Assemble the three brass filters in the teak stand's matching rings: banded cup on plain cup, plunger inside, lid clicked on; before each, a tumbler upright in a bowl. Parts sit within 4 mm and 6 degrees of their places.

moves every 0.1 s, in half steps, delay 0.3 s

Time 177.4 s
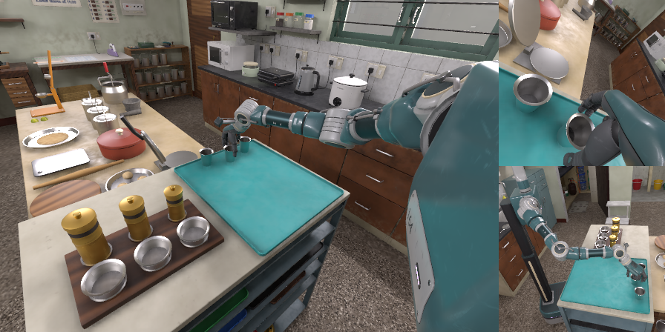C534 R485628473500600499451500587065t515506625i524587626m506585625r490540566l479539559e566570403

Rt500503500i500497500m500495500
Rt500503500i500496500m500495500
Rt499503500m500495500
Rt499504500i500496500m500495500
Ri500495500m500495500
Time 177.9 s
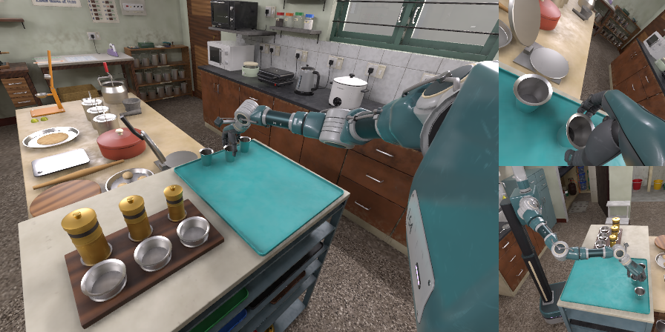C534 R485628473500600499451500587056t516510625i524583626m506578626r490540566l479539559e566570403

Rt500504500i500494500m500494500
Rt500504500i500494500m500499500
Rt500499500i500493500
Ri500493499
Rt500502499i500498499m500498499
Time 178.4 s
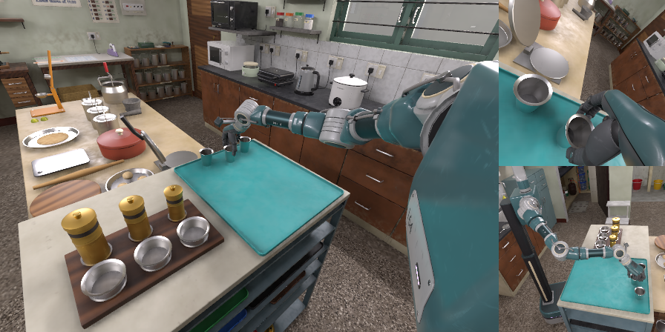C534 R485627473500600499451500587045t515513625i524575626m506573626r490540566l479539559e566570403

Rt501510499i499498499m500496499r500500499
R502498496t501515498i499497499m500494498r500500497l501501498
Ri499494499m500494498
Rm500493498r500500497l501500497
Rr500500497l500500498
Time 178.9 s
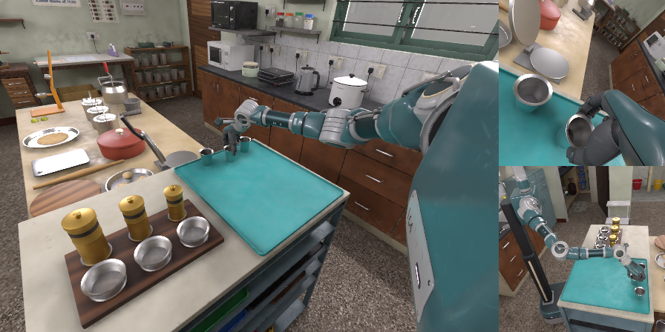C534 R485628473500600499451500587042t515515624i524572625m506572625r490540565l479539559e566570403

R502484496l500500498
R502462496503498499500r500500497l500500498
R500432494503494499500
R498408488500490500500r499500497l500501498
R492400473500486500500
R482408449500482500500r500501498l500501498
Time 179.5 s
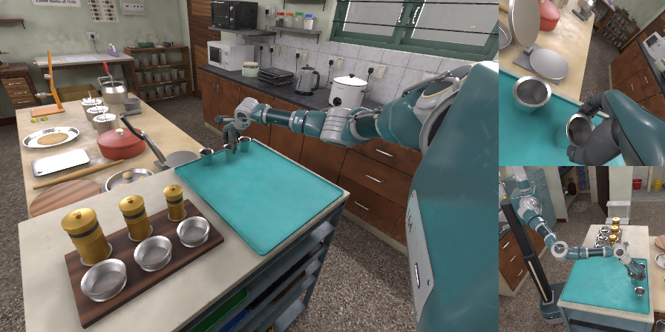C534 R485623473500600500451500587041t515516624i524572625m507572625r491540560l479540555e568567405

R472430426500482500500e505492504
R463452410500484500500
R461472400498486499500r499501499l500501499
R460480397498486499500
R460484397500486500500
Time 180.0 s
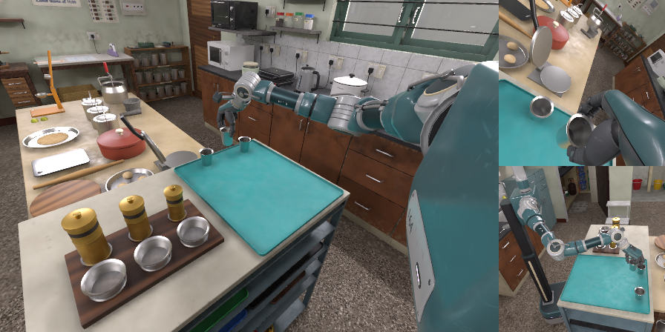C534 R480600461500600501439499579041t515516624i524572625m507572625r490541557l479541552e571562408

R460484397500486500500r500502499e476516490
R462484398498486499500e470518488
R460484395498486499500e466516488
R460484397500486500500e462514487
R460486397500486500500e457516485
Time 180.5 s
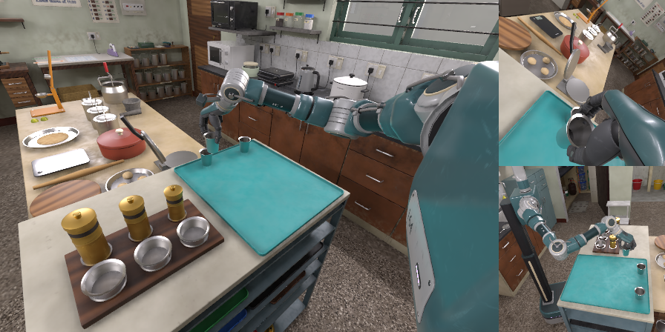C534 R469596434500600501429500571041t515516624i524572625m507572625r490543556l478542551e566565406

R460484397500486500500e453514483
R460484397500484500500e450512480
R462484398500486500500e447510476
R462486398498486499500e443510475
R460484397498486499500e440510471
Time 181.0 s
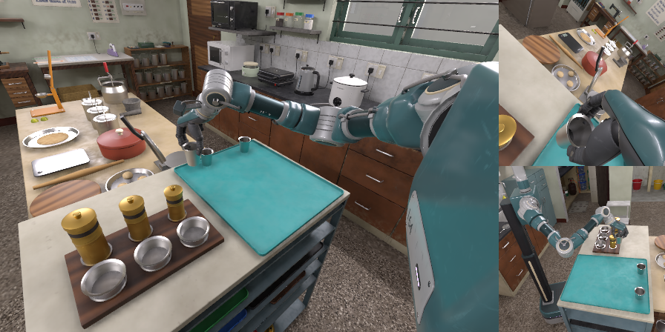C534 R457592406500600501420500561041t515516624i524572625m507572625r490543556l478542551e554569401

R459484399500486500500e438506466
R460484397500486500500e439504464
R462486398500486500500e439498464
R462484398500486500500e440480473
R460484397499486502500
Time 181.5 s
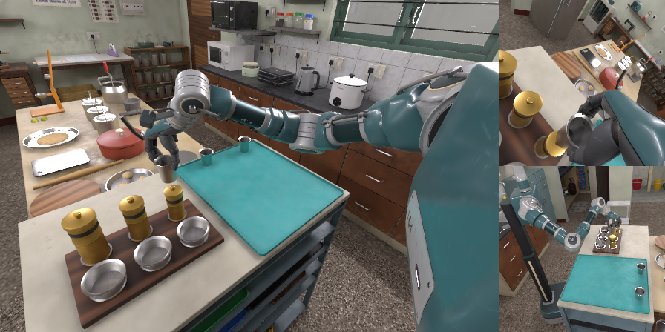C534 R446589380501600500413500549041t515516624i524572625m507572625r490543556l478542551e537571393

R460484397499486502500
R460486397500486500500e437470464
R462492398500484500500
R463504401500484500500
R467530411500484500500
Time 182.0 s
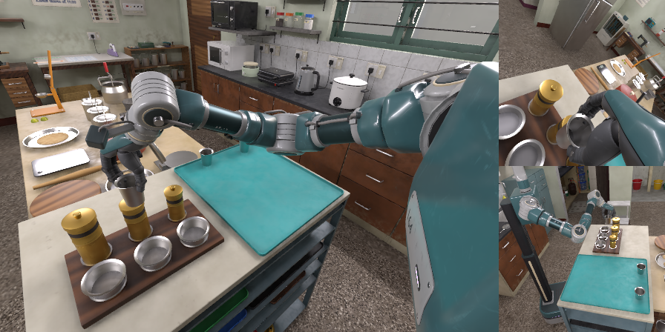C534 R434585352500600500407500538041t515516624i524572625m507572625r490543556l478542551e520565383

R474562431499484502500e482506471
R487590458499486502500e503518488
R496602483499490502500e516532493
R502594496497492501500e520538493
R503572499500494500500t499510499m499493498
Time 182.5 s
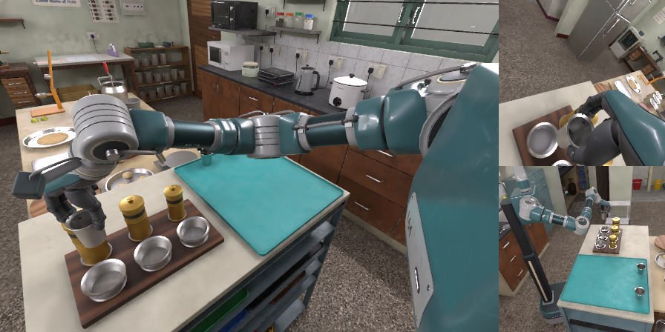C534 R424594330501600501403500524041t515516624i524572625m507572625r490543556l478542551e513565374

R503544497500496500500
R502518496
hold
hold
hold
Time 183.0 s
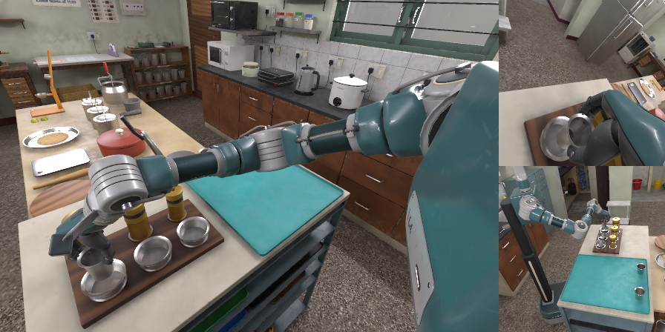C534 R424613329501600500402501518041t514515624i524572625m506572625r490543556l478542551e516571373

hold
R498504499500500504500
R498512499501500509500
R499524497501500507500
R501530498
R501534498
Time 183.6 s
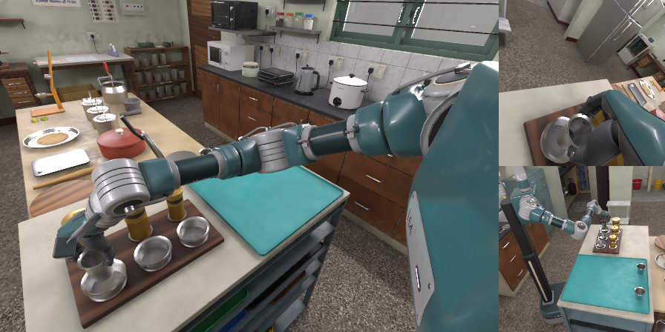C534 R424614330497600500402497518041t514515624i524572625m506572625r490543556l478542551e517572373

R501534498
R500526496
R502516496
R501508498t501511499
hold
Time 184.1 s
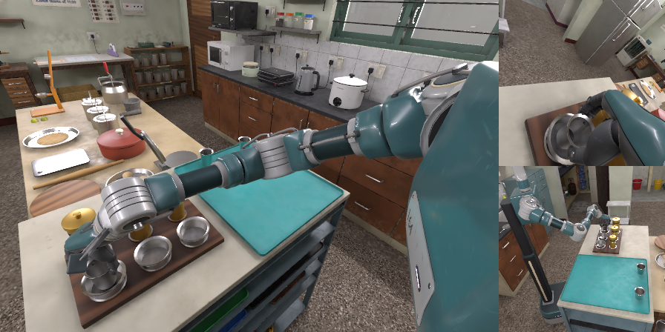C534 R424623330496600501402496518041t514515624i524572625m506572625r490543556l478542551e518575372

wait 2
R502500496t501505500i500497500m500496499
R502502496t499500500i500499500m500499500
Rt500499500i500501500m500501500
Rt500499500i500502500m500502500
Rt500498500i500503500m500503500
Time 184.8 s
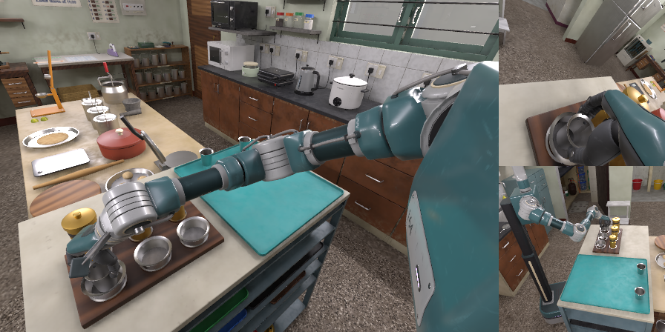C534 R423624330496600501402496518042t514515624i524572626m506572625r490543556l478542551e519576372

Rt500497500i500503500m500503500
Rt500492500i500511500m500510500r500498504l501498502
R501494498t501489500i500514500m500514500l501498503
R501476498500500496500t501493500r500498507l500498505
R501452498499502493500t501498500l500499504
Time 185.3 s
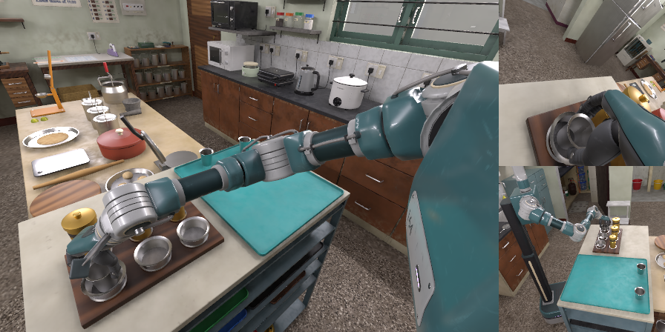C534 R424624330496600501402496518049t514512624i524576626m506576625r490543556l478542551e519576372

R500424496498508495500r500500504e476456512
R501406498499514497500r500500502l501500502e473448513
R503396510501520498500r500500502
R505402524501522498500r500500502l500500502
R508426551500524500500i500501500
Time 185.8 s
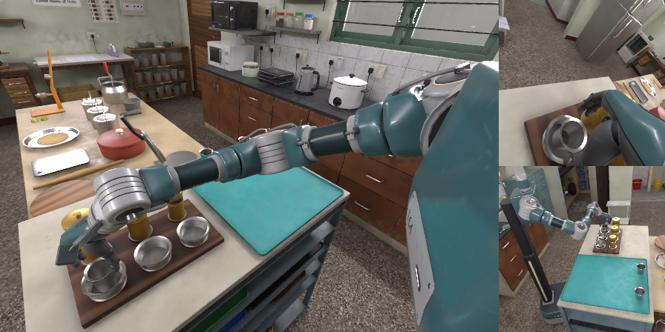C534 R423612330500600500402500522070t515504624i524589626m506589625r490541564l478539557e514568374

R509454579500524500500
R509484594500522500500e526494537
R510506599501520498500e531504534
R511520600501520498500
R510520599502520501500
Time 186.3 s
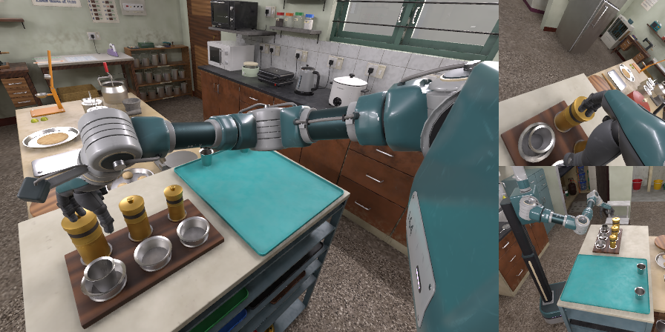C534 R425593343499600499409500542070t515504624i524589626m506589625r490541566l478539559e516560382

R512520598502520501500
R514520598500520500500
R516522599500520500500
R518522598502520501500e532506522
R521520597502520501500e531506519
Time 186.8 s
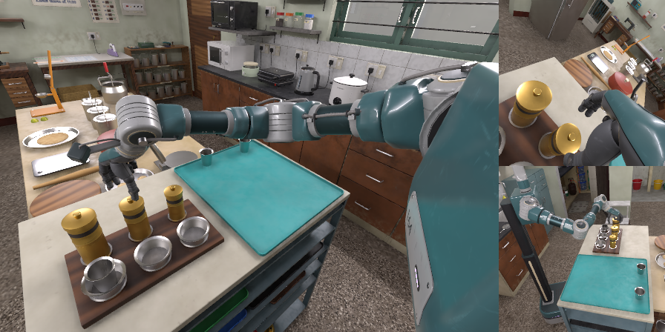C534 R428598371500600500419500558070t515504624i524589626m506589625r490541566l478539559e525560391

R526520597500520500500e531502519
R528520596500518500500e529502518
R529522594500518500500
R531522594502518501500
R533520593502518501500
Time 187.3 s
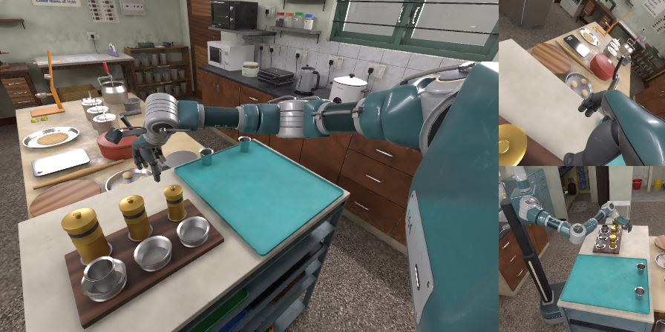C534 R434604399500600499431501572070t515504624i524590626m506589625r490541566l478539559e534561397

R536520592500518500500
R538520593500518500500
R540520592502518501500
R541520590502516501500
R544522589500516500500
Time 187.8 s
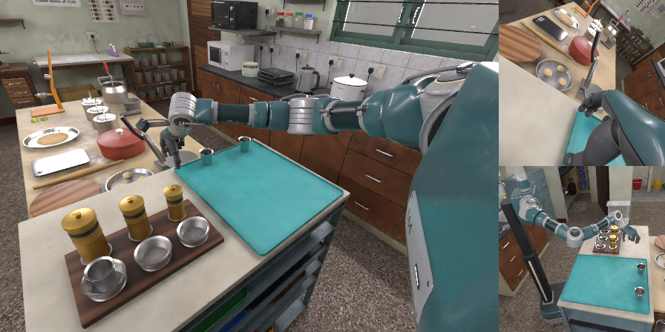C534 R443610425500600499444501583070t515504624i524590626m506589625r490541566l478539559e542560401

R544522589500516500500
R544520589502518501500
R542518584503518499500
R534514566501514498500
R523510544500510500500
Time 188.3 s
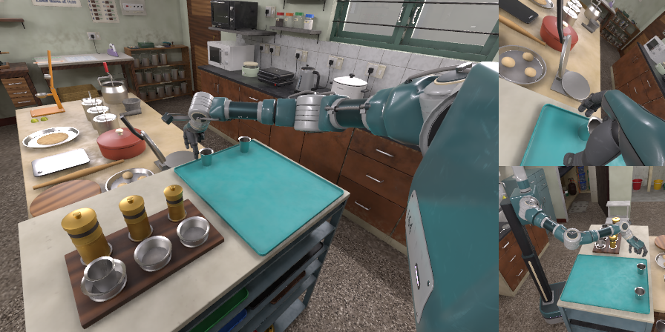C534 R455616450500600499458501591070t515504624i524590626m506589625r490541566l478539559e545559403

R513502520
hold
R502498496502500501500
hold
R502502496
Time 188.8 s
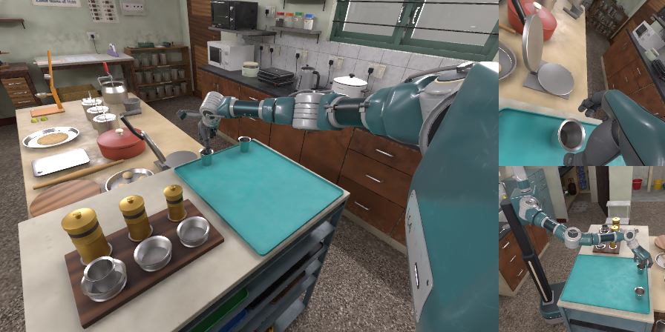C534 R461619464500600499466501594070t515504624i524590626m506589625r490541566l478539559e544558403

R502516496
R502532494503500499500
R502536494
R502532496
R502518496
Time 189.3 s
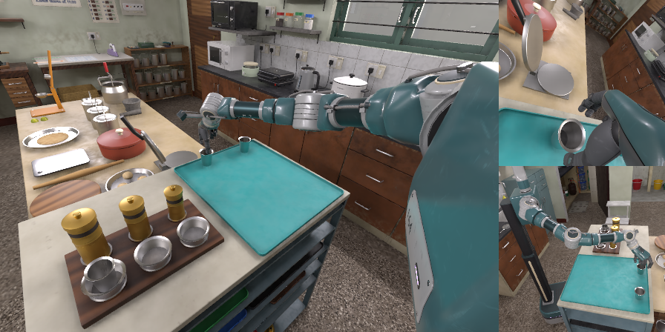C534 R461622464500600500467500594070t515504624i524590626m506589625r490541566l478539559e543560402

hold
hold
hold
R503498497t500504500i500498500m500497500
Rt500506500i500496500m500495500
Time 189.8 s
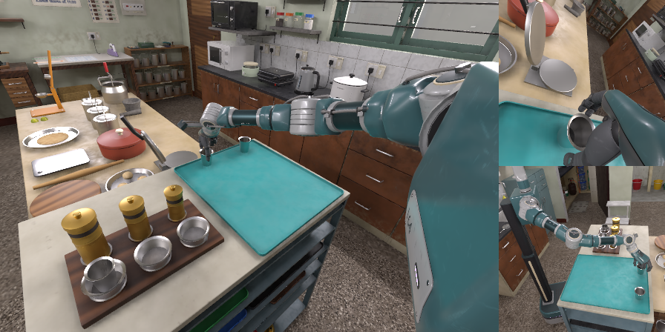C534 R461628464500600501466499594070t515504624i524590626m506589625r490541566l478539559e542561401

Ri500496500
Rt500505500i500496500m500495500
Rt500505500i500496500m500495500
Ri500495500m500495500
Rt500504500i500495500m500495500
Rt500504500i500495500m500495500
